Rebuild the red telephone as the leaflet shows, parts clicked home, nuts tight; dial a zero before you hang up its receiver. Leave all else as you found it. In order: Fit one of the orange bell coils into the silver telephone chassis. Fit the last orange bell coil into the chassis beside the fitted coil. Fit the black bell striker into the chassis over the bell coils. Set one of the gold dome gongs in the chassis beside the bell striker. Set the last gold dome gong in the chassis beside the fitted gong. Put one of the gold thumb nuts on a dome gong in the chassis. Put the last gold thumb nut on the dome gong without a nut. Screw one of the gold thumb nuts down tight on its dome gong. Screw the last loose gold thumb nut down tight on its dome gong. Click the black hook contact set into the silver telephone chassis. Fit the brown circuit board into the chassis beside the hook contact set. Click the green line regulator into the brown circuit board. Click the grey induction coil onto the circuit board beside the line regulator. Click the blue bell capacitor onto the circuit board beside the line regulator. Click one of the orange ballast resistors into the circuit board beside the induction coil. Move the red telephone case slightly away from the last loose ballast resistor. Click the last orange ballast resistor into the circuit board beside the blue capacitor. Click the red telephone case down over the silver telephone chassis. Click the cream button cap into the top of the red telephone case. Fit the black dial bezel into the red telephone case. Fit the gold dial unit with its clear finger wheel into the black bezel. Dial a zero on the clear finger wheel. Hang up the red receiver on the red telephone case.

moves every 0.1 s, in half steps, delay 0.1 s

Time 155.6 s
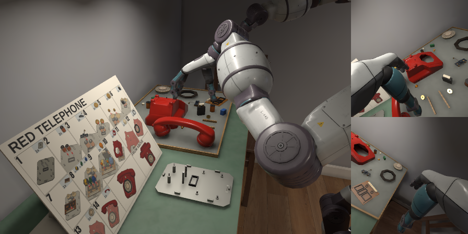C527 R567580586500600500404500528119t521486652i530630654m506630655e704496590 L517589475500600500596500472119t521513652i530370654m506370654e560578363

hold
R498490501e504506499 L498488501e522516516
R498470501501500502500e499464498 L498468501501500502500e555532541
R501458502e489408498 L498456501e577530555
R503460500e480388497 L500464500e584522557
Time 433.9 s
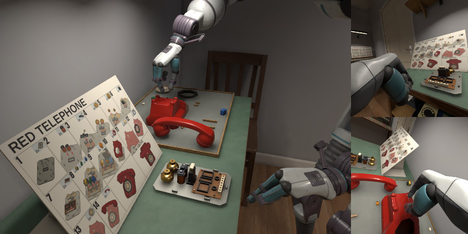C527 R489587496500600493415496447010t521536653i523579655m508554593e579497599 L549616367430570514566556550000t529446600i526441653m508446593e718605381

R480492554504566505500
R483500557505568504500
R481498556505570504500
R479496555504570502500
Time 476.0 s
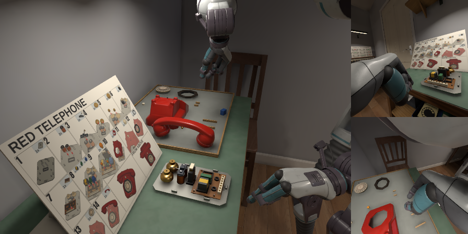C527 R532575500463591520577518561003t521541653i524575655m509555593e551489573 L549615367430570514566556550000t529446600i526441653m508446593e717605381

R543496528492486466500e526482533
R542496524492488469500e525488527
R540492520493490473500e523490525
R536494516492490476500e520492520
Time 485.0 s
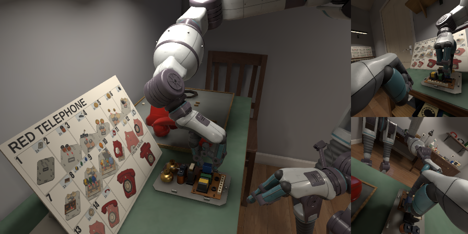C527 R522612400504600498592496462008t521537653i523577654m509555579e527517503 L549615367430570514566556550000t529446600i526441653m508446593e717605381

R500504500
hold
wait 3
R501502502
R503506500502498499500
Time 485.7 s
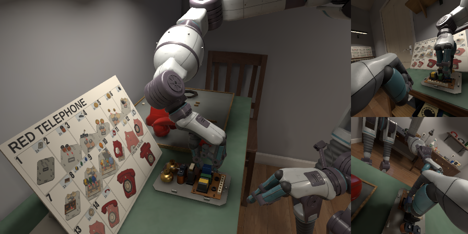C527 R522612399503600498592496462008t521537653i523577654m509555579e527517504 L549615367430570514566556550000t529446600i526441653m508446593e717605381

R504508499
R502508499
R500506500
R500506500
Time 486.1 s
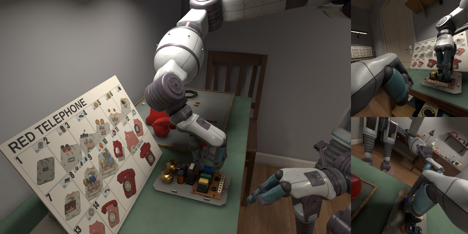C527 R523614400504600499593496463008t521537653i523577654m509555579e527518503 L549615367430570514566556550000t529446600i526441653m508446593e717605381

hold
R500502500
hold
hold
hold
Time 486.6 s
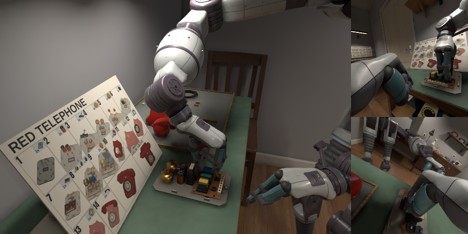C527 R523614400504600499593496463008t521537653i523577654m509555579e527519502 L549615367430570514566556550000t529446600i526441653m508446593e717605381

Rt503519494i503482494
Rt501506499i501494499
Rt500499500i500501500
hold
Rt500499500
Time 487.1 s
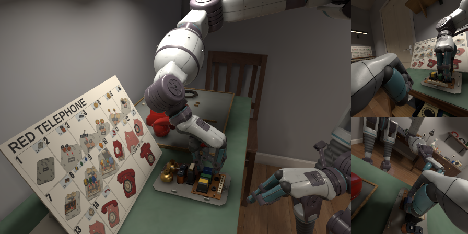C527 R523614400504600499593496463011t521536653i523579655m509555579e527519502 L549615367430570514566556550000t529446600i526441653m508446593e717605381

Ri500500499
Rt500498500i499502500
Rt500497500i499503500
hold
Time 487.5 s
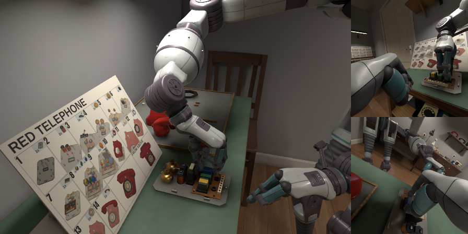C527 R523614400504600499593496463013t521534653i523581655m509555579e527519502 L549615367430570514566556550000t529446600i526441653m508446593e717605381

Rt501499500i500502500m500499504
Rm500500507
R500490500i500501500m500501509e499488498
R500478500m500500508e496482501
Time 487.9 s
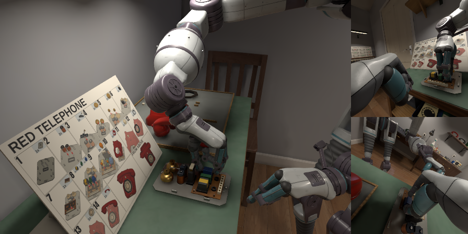C527 R523614400504600499593496463016t522532653i523583655m509555584e527518502 L549615367430570514566556550000t529446600i526441653m508446593e717605381

R500470500m500500503e495480504
R501476502m499500503
R500482500m499500503
R500494500
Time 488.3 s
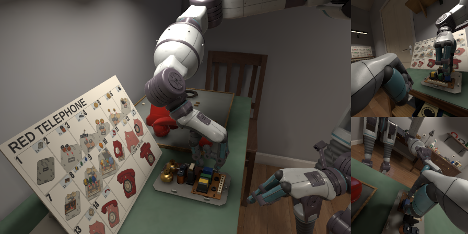C527 R523609400504600499593496463016t522532653i523584655m509555590e527514504 L549615367430570514566556550000t529446600i526441653m508446593e717605381

Rm500500502
hold
Rt500501500i500499500m500500501
R499500498500500497500t499504500i500496500
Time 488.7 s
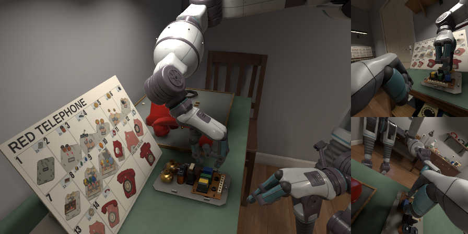C527 R523608400504600499593496463016t522533653i523584655m508554592e527514504 L549615367430570514566556550000t529446600i526441653m508446593e717605381

R499502498
R499502498499500498500t500504500i501495500
R498504497499500498500t500504500i500495500
R497506500i500495500
